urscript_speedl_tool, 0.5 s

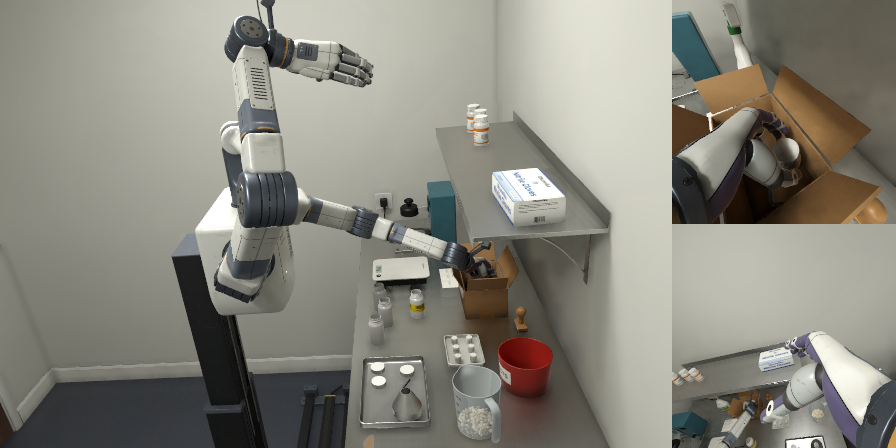R -6 180 1198, 41 60 69, 90 -11 -43, 96, tips 15 -12 123, 21 106 124, 4 106 125, -13 107 122, -28 104 102. L 423 1004 1656, 50 85 -15, -28 0 -96, 59, tips 15 -10 125, 24 -83 125, 6 -83 125, -10 -39 62, -21 -39 56. Camera 2007, -5 40 92, 99 11 0

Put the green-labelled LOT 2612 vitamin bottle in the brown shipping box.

speedl(in_tool([0.000, 0.000, 0.000, 0.00, 0.00, 0.00]), a=5) # right
rq_move(0) # right
set_thumb([0.000, 0.000, 0.000]) # right
set_index([0.000, 0.000, 0.000]) # right
set_middle([0.000, 0.000, 0.000]) # right
set_ring([0.000, 0.000, 0.000]) # right
set_little([0.000, 0.000, 0.000]) # right
speedl(in_tool([0.017, 0.005, -0.087, 0.05, 0.01, 0.01]), a=5) # left
rq_move(101) # left
set_thumb([0.000, 0.000, 0.000]) # left
set_index([0.000, 0.000, 0.000]) # left
set_middle([0.000, 0.000, 0.000]) # left
set_ring([0.000, 0.000, 0.000]) # left
set_little([-0.001, 0.000, 0.008]) # left
